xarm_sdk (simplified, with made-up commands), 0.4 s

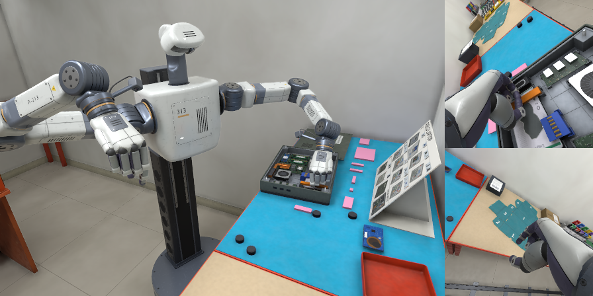R 458 -341 338, 0 0 -100, 98 18 0, 15, tips 15 25 125, 15 68 125, 6 43 74, -10 41 66, -22 39 60. L 452 309 38, 0 -1 -100, -46 89 -1, 0, tips 18 -40 104, 20 -50 105, 7 -44 65, -10 -42 57, -22 -41 52. Base. Camera 991 -495 628, -74 53 -41, 60 80 -5
right.set_servo_cartesian([457.7, -340.8, 337.7, 179.8, 0.0, 100.3])
right.set_gripper_position(135)
right.move_thumb(14.6, 25.3, 124.7)
right.move_index(15.4, 68.0, 125.3)
right.move_middle(6.3, 43.1, 74.3)
right.move_ring(-9.8, 40.5, 66.4)
right.move_little(-21.6, 39.0, 60.0)
left.set_servo_cartesian([451.6, 308.7, 37.9, -179.7, -0.2, -152.5])
left.set_gripper_position(0)
left.move_thumb(17.9, -40.1, 104.3)
left.move_index(19.7, -50.0, 105.3)
left.move_middle(6.9, -44.3, 64.9)
left.move_ring(-10.1, -41.9, 57.3)
left.move_little(-21.5, -41.1, 52.0)
base.move(0.0, 0.0, 0.0)

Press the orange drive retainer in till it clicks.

right.set_servo_cartesian([460.2, -339.8, 337.0, 180.0, 0.0, 100.3])
right.move_thumb(14.7, 25.8, 124.8)
right.move_index(15.0, 67.7, 125.5)
right.move_middle(6.3, 43.2, 74.5)
right.move_ring(-9.8, 40.6, 66.5)
right.move_little(-21.4, 39.0, 59.5)
left.set_servo_cartesian([451.5, 310.1, 49.7, -180.2, -0.4, -152.5])
left.set_gripper_position(45)
left.move_thumb(17.4, -32.1, 106.7)
left.move_index(17.5, -62.7, 108.4)
left.move_middle(5.9, -43.5, 73.6)
left.move_ring(-10.1, -40.4, 64.4)
left.move_little(-21.3, -39.6, 56.9)
